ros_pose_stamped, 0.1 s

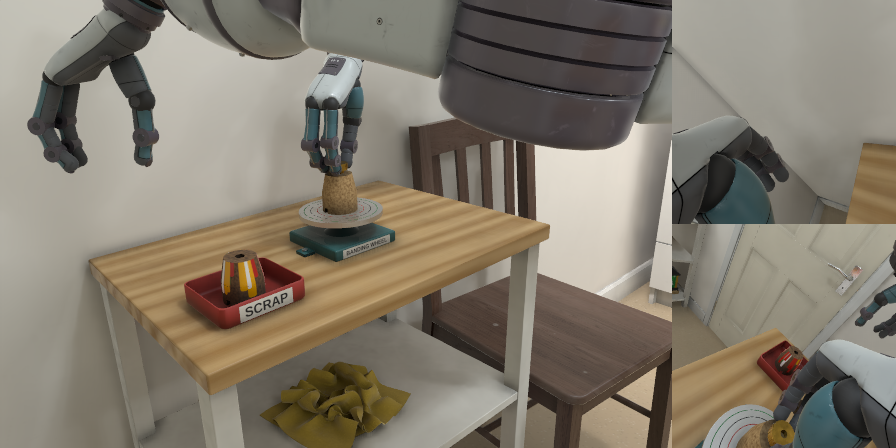R 772 181 143, 1 1 -100, 5 100 1, 23, tips 21 32 154, 30 78 155, 6 74 155. L 919 495 214, 0 0 -100, -91 -42 0, 66, tips 22 -15 153, 30 -101 154, 6 -101 155. Camera 335 946 347, 47 -81 -34, -87 -49 -5
right_pose: {position: {x: 0.7720, y: 0.1807, z: 0.1425}, orientation: {x: 0.027, y: 1.000, z: 0.006, w: 0.003}}
right_gripper: {position: 0.0233}
right_thumb: {thumb_x: 0.0214, thumb_y: 0.0323, thumb_z: 0.1537}
right_index: {index_x: 0.0298, index_y: 0.0776, index_z: 0.1549}
right_middle: {middle_x: 0.0062, middle_y: 0.0743, middle_z: 0.1547}
left_pose: {position: {x: 0.9189, y: 0.4950, z: 0.2135}, orientation: {x: 0.842, y: -0.539, z: -0.002, w: 0.001}}
left_gripper: {position: 0.0657}
left_thumb: {thumb_x: 0.0219, thumb_y: -0.0150, thumb_z: 0.1530}
left_index: {index_x: 0.0297, index_y: -0.1013, index_z: 0.1544}
left_middle: {middle_x: 0.0060, middle_y: -0.1008, middle_z: 0.1547}

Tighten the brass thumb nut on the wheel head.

right_pose: {position: {x: 0.7723, y: 0.1801, z: 0.1424}, orientation: {x: 0.057, y: 0.998, z: 0.002, w: 0.000}}
right_gripper: {position: 0.0208}
right_thumb: {thumb_x: 0.0212, thumb_y: 0.0340, thumb_z: 0.1537}
right_index: {index_x: 0.0298, index_y: 0.0779, index_z: 0.1549}
right_middle: {middle_x: 0.0062, middle_y: 0.0708, middle_z: 0.1546}
left_pose: {position: {x: 0.9191, y: 0.4946, z: 0.2135}, orientation: {x: 0.842, y: -0.539, z: -0.002, w: 0.001}}
left_gripper: {position: 0.0652}
left_index: {index_x: 0.0297, index_y: -0.1015, index_z: 0.1544}
left_middle: {middle_x: 0.0061, middle_y: -0.1009, middle_z: 0.1547}
